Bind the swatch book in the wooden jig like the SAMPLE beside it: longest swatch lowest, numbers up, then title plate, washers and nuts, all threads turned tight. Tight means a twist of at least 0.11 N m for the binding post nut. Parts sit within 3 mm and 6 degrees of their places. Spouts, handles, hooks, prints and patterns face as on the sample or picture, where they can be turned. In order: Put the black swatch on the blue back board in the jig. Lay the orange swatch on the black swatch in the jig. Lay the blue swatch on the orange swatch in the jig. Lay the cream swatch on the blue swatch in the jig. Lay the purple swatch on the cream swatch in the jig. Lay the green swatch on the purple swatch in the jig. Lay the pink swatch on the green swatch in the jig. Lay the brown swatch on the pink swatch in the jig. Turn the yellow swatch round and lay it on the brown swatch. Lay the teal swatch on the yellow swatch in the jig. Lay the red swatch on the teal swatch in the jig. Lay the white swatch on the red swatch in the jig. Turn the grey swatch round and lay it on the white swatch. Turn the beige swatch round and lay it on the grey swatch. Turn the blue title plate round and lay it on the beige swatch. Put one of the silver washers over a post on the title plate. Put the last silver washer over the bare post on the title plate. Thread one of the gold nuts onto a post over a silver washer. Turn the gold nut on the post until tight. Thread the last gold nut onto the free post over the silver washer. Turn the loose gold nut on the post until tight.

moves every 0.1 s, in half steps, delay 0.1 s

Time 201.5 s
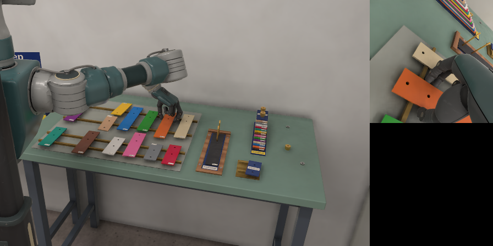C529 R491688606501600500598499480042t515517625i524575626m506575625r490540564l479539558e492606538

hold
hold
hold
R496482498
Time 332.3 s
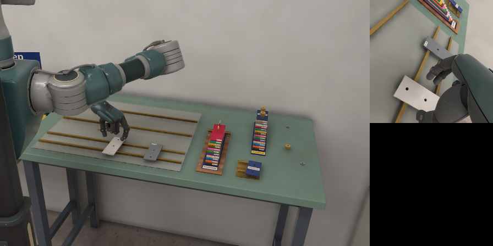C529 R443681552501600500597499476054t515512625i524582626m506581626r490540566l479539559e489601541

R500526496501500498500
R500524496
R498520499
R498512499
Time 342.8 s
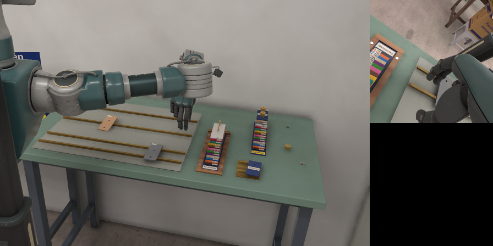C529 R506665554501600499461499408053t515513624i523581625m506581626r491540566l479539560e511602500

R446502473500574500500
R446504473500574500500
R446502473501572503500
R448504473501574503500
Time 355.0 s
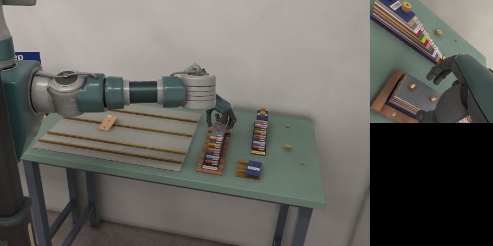C529 R540672571503600503598498479053t515512625i524581626m506581625r490540566l479539560e512606493

R446458514501542503500
R427482519500562504500
R416496523501572507500
R413498521501572507500
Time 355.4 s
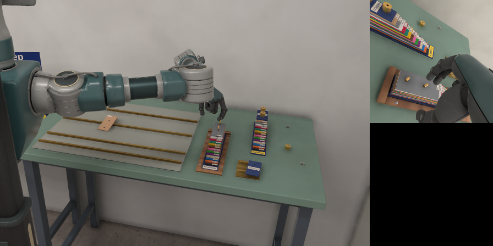C529 R527665575501600503584501446053t515513625i524581626m506581625r490540566l479539560e509602507

R413496519501572507500
R414496517501574507500
R411500518501574507500e472490560
R413500519501572507500e473484554
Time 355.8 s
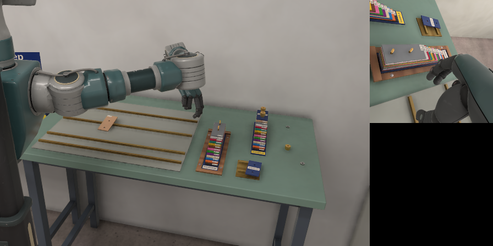C529 R506665580499600505537505407053t515513625i524581626m506581625r490540566l479539560e504600521

R413498519501572507500
R413498519501574507500
R413500519503574508500
R413502519503574508500
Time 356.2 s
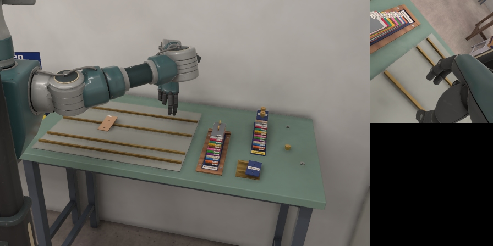C529 R488665584498600508483507402053t515513625i524581626m506581625r490540566l479539560e500600527

R413502519503574508500
R413502521503574508500
R413502521503574508500
R413502519503574508500
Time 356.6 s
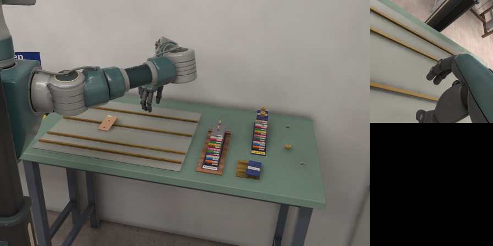C529 R471665588498599510440507421053t515513625i524581626m506581625r490540566l479539560e500602527

R413502519503574508500
R413504519503574508500
R413504519503574508500
R413504519503574508500
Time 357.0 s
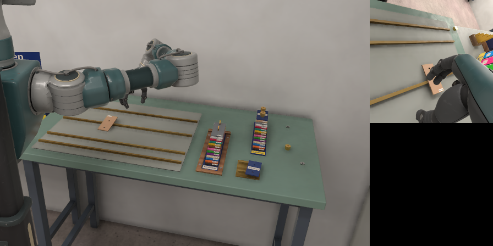C529 R453666593500599513407505464053t515513625i524581626m506581625r490540566l479539560e502603524

R415506520504574506500
R420512520504572506500e501490498
R435532515504556506500e493490510
R452550510502536505500e490506518
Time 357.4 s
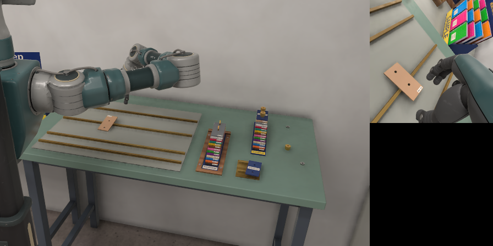C529 R436668597503599513401501515053t515513625i524581626m506581625r490540566l479539560e502601524

R476554505501520503500e495518511
R491542501e497516507
R496522498e498510504
Re500502500
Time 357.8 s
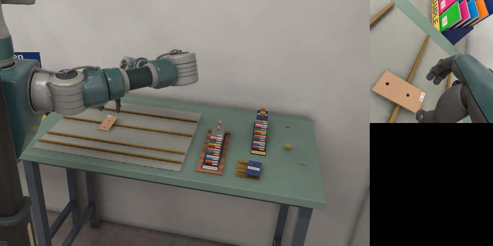C529 R431678598503599513404499527053t515513625i524581626m506581625r490540566l479539560e501604526

R499500497
hold
R499502497502500501500
R499510493504500500500
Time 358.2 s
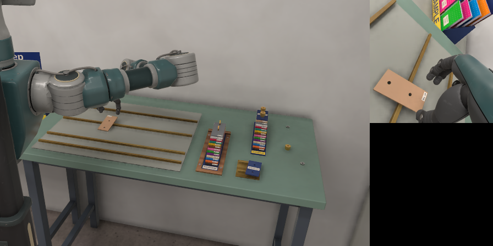C529 R431679598503599514404499527053t515513625i524581626m506581625r490540566l479539560e501604526

R498520488507500499500
R499526487507500499500
R500528489506500501500
R499526493
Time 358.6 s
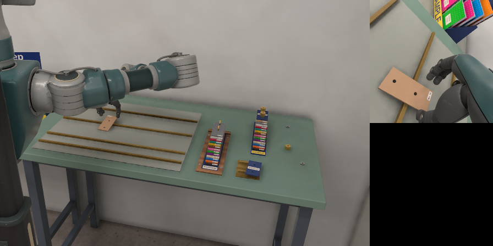C529 R432683596503598518404498527053t515513625i524581626m506581625r490540566l479539560e502606524

R499522497
R498512499
hold
hold
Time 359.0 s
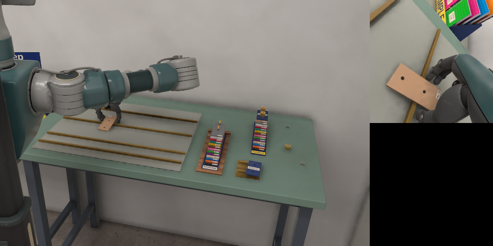C529 R432687596503598519404497527053t515513625i524581626m506581625r490540566l479539560e502607525

Rt500502500i500497500m500497501
R496498498t500505500i500495500m500495501
Ri500495500m500495500
R496498498t500505500i500495500m500494500
Rt500505500i500494500m500494500
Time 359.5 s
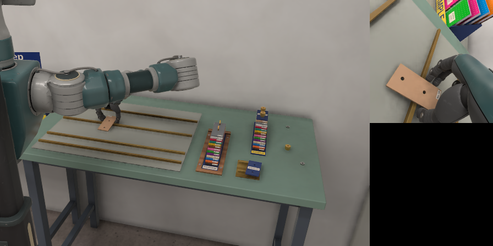C529 R432687596503598519404497527044t515517625i524576626m506576626r490540566l479539560e502607525

Rt500500499i500494500m500499500
Rt500502499i500500499m500499499r500500499l500500499
hold
Ri500501500r500500498
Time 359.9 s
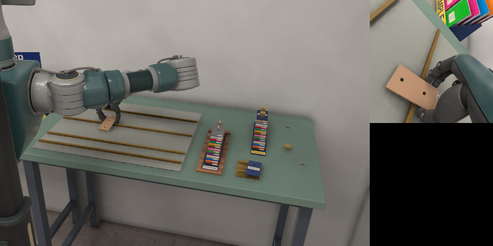C529 R432687596503598519404497527042t515516624i524574625m506574626r490540566l479539559e502607525

Rl500500499
hold
R497496497
R497482497
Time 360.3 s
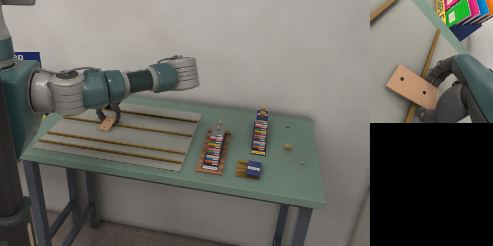C529 R432687596503598519404497527043t515517624i524575626m506574625r490540564l479539558e502607525

R498462499
R498434499
R500416496500498500500
R513420490499484497500
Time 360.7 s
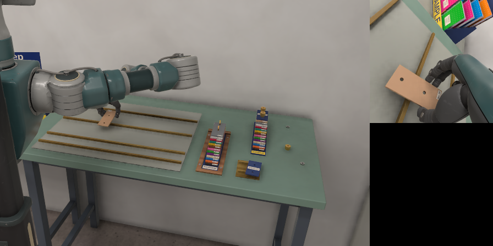C529 R432677596503598519404497527043t515517624i524575626m506574625r490540564l479539558e503603522

R532438486500466496500
R554464482498448495500
R567486476499434493500
R570496474499426493500e496502509
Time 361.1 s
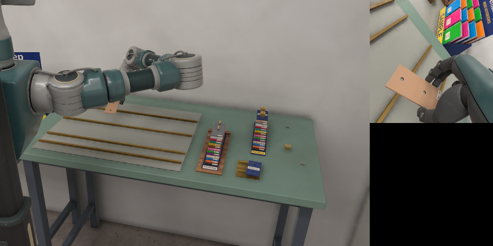C529 R441666593500598519400501498043t515517624i524575626m506574625r490540564l479539558e505603518

R572498474497426492500e492498518
R572498474498426490500e489494519
R572500474498426490500
R574498475498426490500
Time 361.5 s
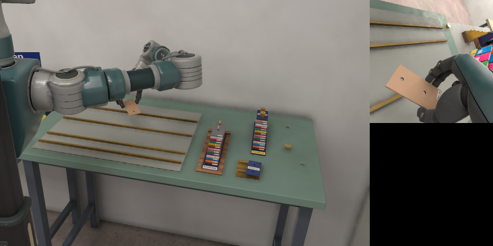C529 R457665588496598517416506445043t515517624i524575626m506574625r490540564l479539558e503602521

R572498474498428490500
R572500474498428490500
R572500474498426488500
R572500474498426488500
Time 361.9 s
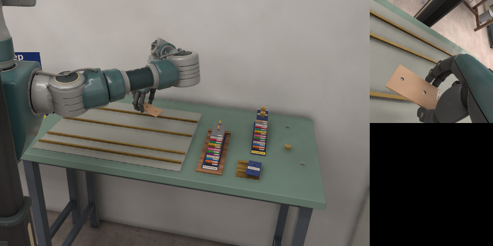C529 R473665583493599513457509410043t515517624i524575626m506574625r490540564l479539558e502602523

R574502475498428488500
R574502475497428488500e504488491
R572502474497426488500
R572500474498426490500
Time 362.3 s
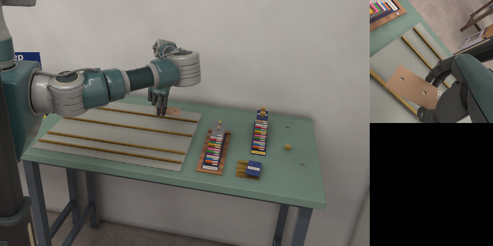C529 R489665578494599508511509401043t515517624i524575626m506574625r490540564l479539558e504600521

R575502473499426491500
R575502473500426489500
R572502474498426488500
R572502474498426488500
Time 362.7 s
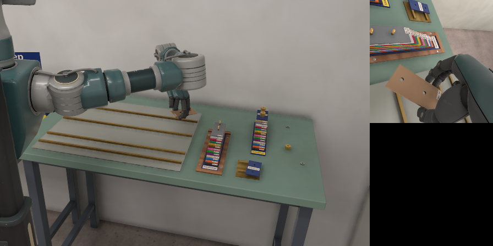C529 R505665573496600504562506422043t515517624i524575626m506574625r490540564l479539558e508601510

R572504474500428489500
R567504476500428489500
R559506480499432491500
R541510485501454494500
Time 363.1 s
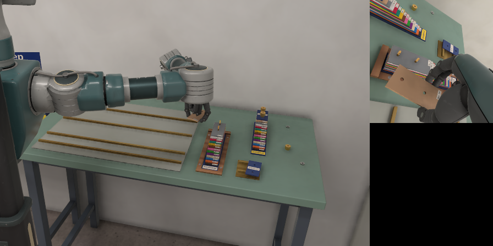C529 R521666568500600502594500465043t515517624i524575626m506574625r490540564l479539558e512605492

R526514490502476494500
R511510496
R503504497
R498500499
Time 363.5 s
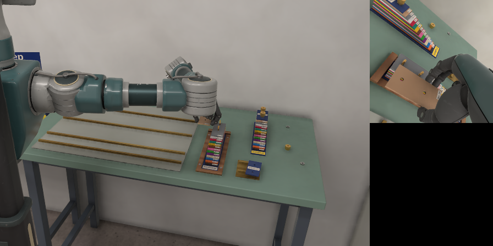C529 R526668566503600502598498481043t515517624i524575626m506574625r490540564l479539558e513607488

R499498497500500500500
hold
hold
R507500499499500497500
R520502498
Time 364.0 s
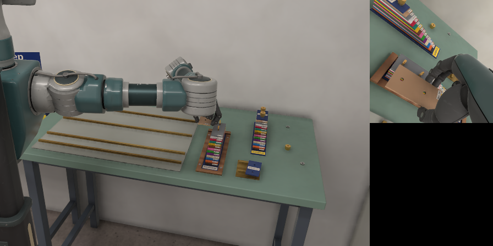C529 R526668566503600502598498481043t515517624i524575626m506574625r490540564l479539558e513607488

R536504498498502495500
R544504495499502493500
R540506498499502493500
R534508497498500495500
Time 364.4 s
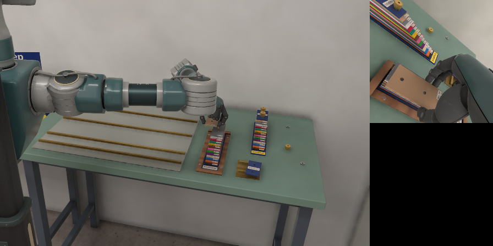C529 R535669566507600501598494480043t515517624i524575626m506574625r490540564l479539558e513607488

R519510497
R505512498
R501510498
R498506499
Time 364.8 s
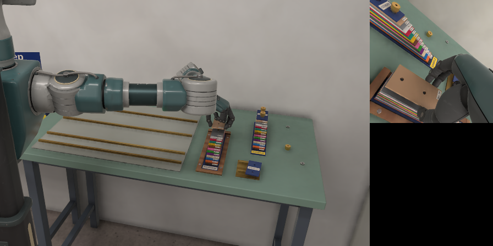C529 R539672566508600500598492480043t515517624i524575626m506574625r490540564l479539558e513607489

hold
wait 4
R499498497
hold
hold
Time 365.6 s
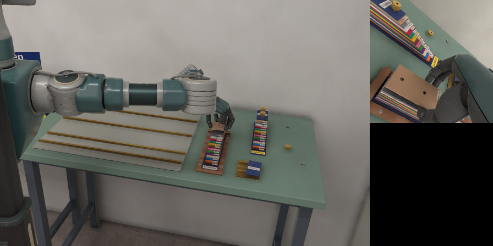C529 R539673566508600500598492480043t515517624i524575626m506574625r490540564l479539558e513607489

hold
R497498497
R497498497500502500500
hold
R498500499
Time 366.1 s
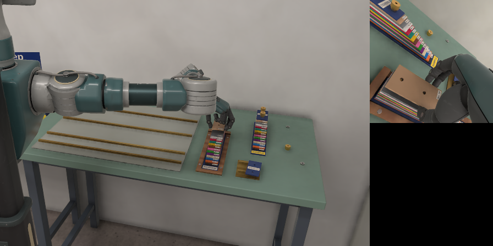C529 R539673566508600500597492479043t515517624i524575626m506574625r490540564l479539558e513607489

R498502499
R496502498
R497502497
hold
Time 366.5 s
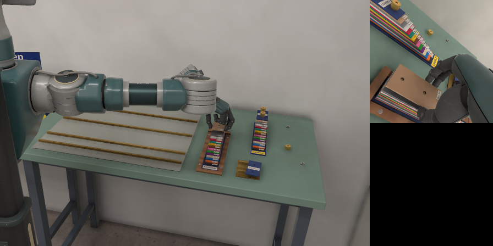C529 R539673566508600500598492479043t515517624i524575626m506574625r490540564l479539558e513607489

hold
hold
R498500499
R498504499
R496506498
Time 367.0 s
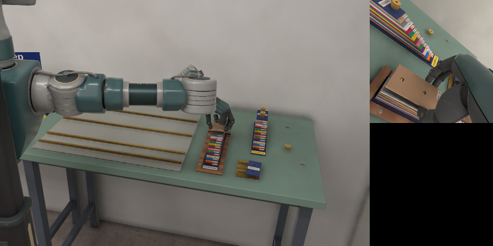C529 R539674566508600500598492479043t515517624i524575626m506574625r490540564l479539558e513607489

R497506497
hold
R499502497501500498500
hold
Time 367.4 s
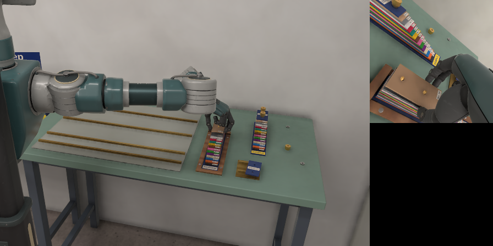C529 R539675566508600500598492479043t515517624i524575626m506574625r490540564l479539558e512607490

R498502499
R498502499
R498502499
R496502498
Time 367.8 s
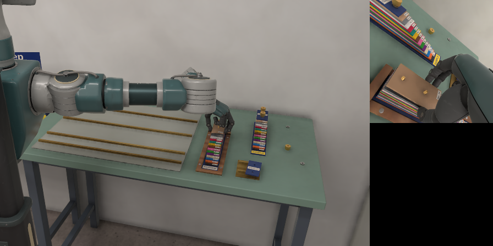C529 R539676566509600500597491479042t515517624i524575626m506574625r490540564l479539558e512607490

R496502498
hold
hold
R499498497
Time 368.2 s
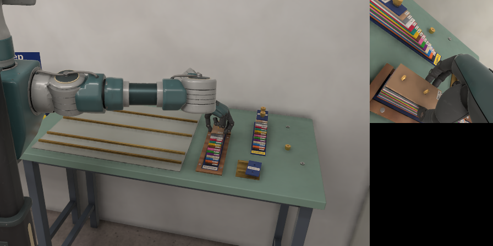C529 R539677566509600500597491479042t515517624i524575626m506574625r490540564l479539558e512607490

hold
hold
R498496499497500501500
R498494499495500502500
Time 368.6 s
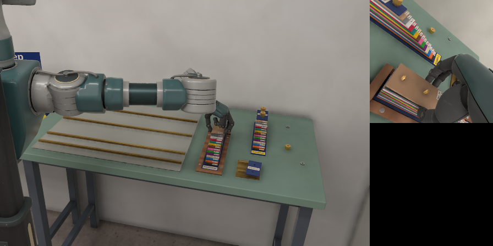C529 R539677566509600499597491479042t515517624i524575626m506574625r490540564l479539558e512607490

R498492499495500502500
R498490499495500502500
R498490499495500502500
R496492498496500500500
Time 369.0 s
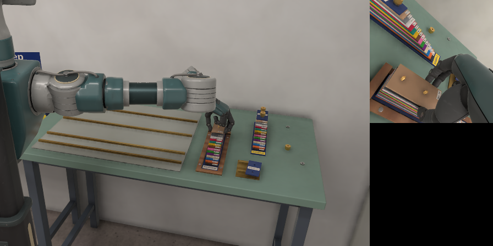C529 R539675566507600495598492480042t515517624i524575626m506574625r490540564l479539558e512607492

hold
hold
R499498497
hold
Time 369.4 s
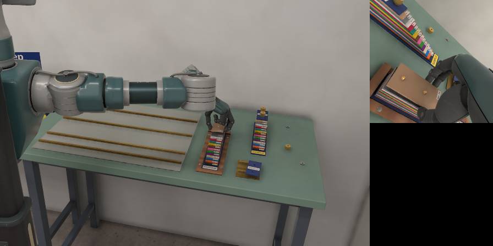C529 R539675566507600494598492480042t515517624i524575626m506574625r490540564l479539558e512607492

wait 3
R498500499
R498502499
R496504498
R497502497
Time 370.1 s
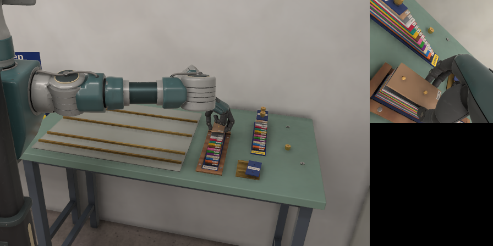C529 R539675566507600494598492480042t515517624i524575626m506574625r490540564l479539558e512607493

R499502497
R499502497
R496502498
R496502498
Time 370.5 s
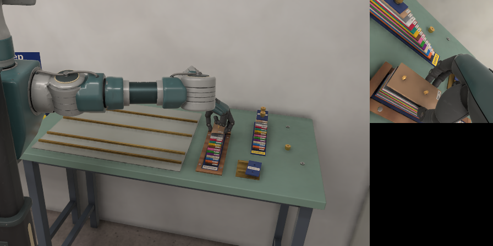C529 R539676566507600494598492480042t515517624i524575626m506574625r490540564l479539558e512607493

R498502499
R498502499
hold
hold
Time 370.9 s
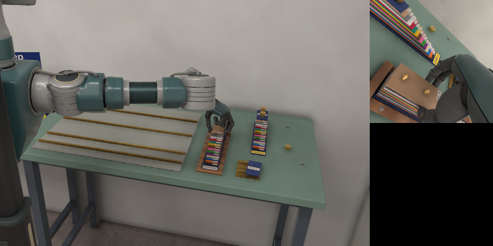C529 R539677566507600494598492480042t515517624i524575626m506574625r490540564l479539558e512607493

hold
R500500496500502500500
R501502494
R500504496500502500500
R499506497t500501500
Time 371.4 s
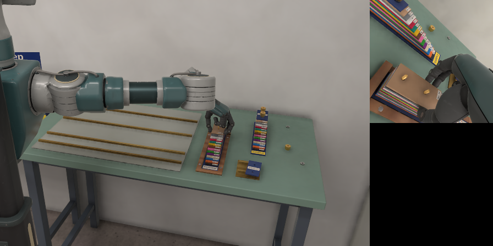C529 R539678566507600493597492479042t515517624i524574626m506574625r490540564l479539558e512607493

Rm500499500
Rt500499500i500501500m500501500
Ri500502500m500502500
Rt500498500i500503500m500503500
